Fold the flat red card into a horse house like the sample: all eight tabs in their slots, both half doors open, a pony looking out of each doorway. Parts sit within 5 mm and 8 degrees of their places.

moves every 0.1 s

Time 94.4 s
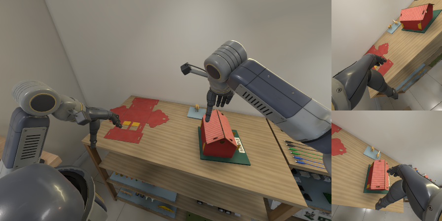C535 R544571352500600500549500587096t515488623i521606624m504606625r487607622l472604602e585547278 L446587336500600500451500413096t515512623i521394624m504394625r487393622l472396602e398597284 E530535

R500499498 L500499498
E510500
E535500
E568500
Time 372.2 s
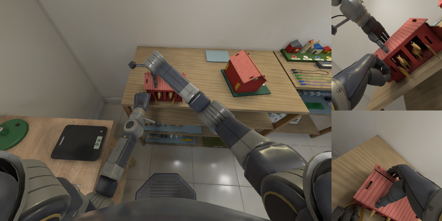C558 R488632387500600505502495600096t516491624i521603625m503604625r487599621l472596606e544599306 L475649365502572570484569429000t514457623i521448624m506465572r490460566l478461560e445630237 E500558

L508501496500502503500
L508500496500502502500
L505500495500503502500
L500500494500503503500
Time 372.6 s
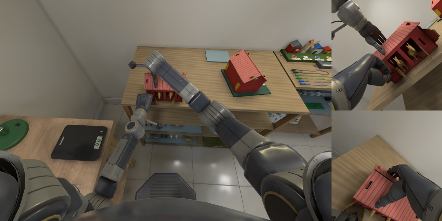C558 R488632387500600505502495600096t516491624i521603625m503604625r487599621l472596606e544599306 L478650363502572570479568430000t513458623i521448623m506465572r490460566l478461560e444630236 E500558

L496500493500503503500
L496500493500504503500
L496500493500504503500
L496499493500503503500
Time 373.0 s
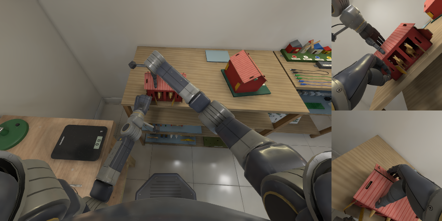C558 R488632387500600505502495600096t516491624i521603625m503604625r487599621l472596606e544599306 L476649360502572570472567432000t513458623i521448623m506465572r490460566l478461560e441629233 E500558

L497500495500502502500
hold
L500500499
hold
Lt502502500i501499500m499500503
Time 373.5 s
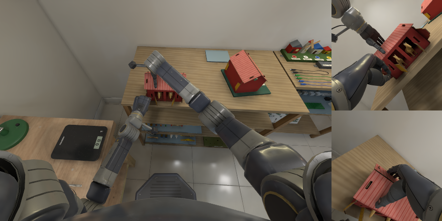C558 R488632387500600505502495600096t516491624i521603625m503604625r487599621l472596606e544599306 L475650359502572570469567432000t513458623i521448623m506465572r490460566l478461560e439629233 E500558

Lt502509501i502491502m499492537
Lm500476552
Li502494502
Lt499502500m501483515
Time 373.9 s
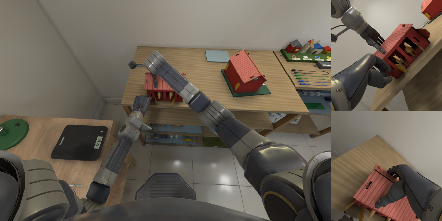C558 R488632387500600505502495600096t516491624i521603625m503604625r487599621l472596606e544599306 L475650359502572570469567432009t516466624i523440625m505446622r490460566l478461560e439629233 E500558

Li501499500m501493504
hold
Lm501495503
hold
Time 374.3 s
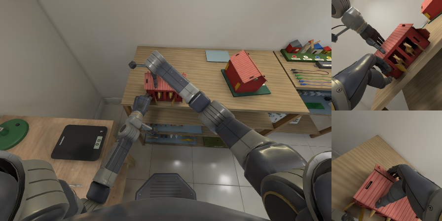C558 R488632387500600505502495600096t516491624i521603625m503604625r487599621l472596606e544599306 L475650359502572569469567432012t515467624i524439625m506441625r490460566l478461560e439629233 E500558

Lm500496502
Lt500496500i497503500m498498500
Lt500490499i497512497m498514493
Lm499516491
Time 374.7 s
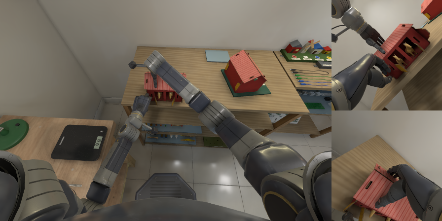C558 R488632387500600505502495600096t516491624i521603625m503604625r487599621l472596606e544599306 L475649359502572570469567432005t515463624i522444625m505443624r490460566l478461560e439629233 E500558

Li499507498m500516491
Lm501514489
Lm501513488
Lm501513488
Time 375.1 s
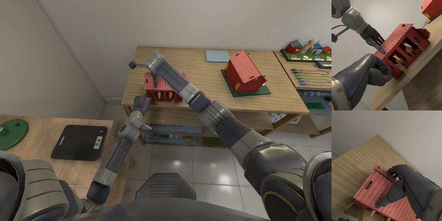C558 R488632387500600505502495600096t516491624i521603625m503604625r487599621l472596606e544599306 L475649359502572570469567432000t516460624i521449624m505461612r490460566l478461560e439629233 E500558

Lm500510488
Lm500508489
hold
Lm500506490
hold
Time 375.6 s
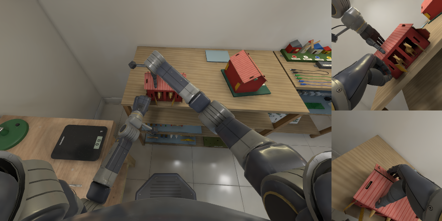C558 R488632387500600505502495600096t516491624i521603625m503604625r487599621l472596606e544599306 L475650359502572570469567432000t516460624i521449624m505466605r490460566l478461560e439629233 E500558

Lm500505490
Lm500505491
Lm500504491e505501499
Lt499497499m501504491
